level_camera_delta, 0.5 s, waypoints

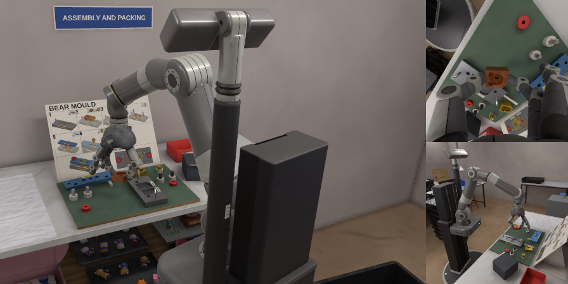R -279 695 1367, 1 100 -1, -92 2 39, 41, tips 0 -34 176, 30 96 176, 0 31 178, -30 96 176. Base. Camera 812, 2 38 92, 100 -6 0

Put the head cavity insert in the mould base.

R531500508502590499485t500523493i500500500m500467488r500500500 B500500500
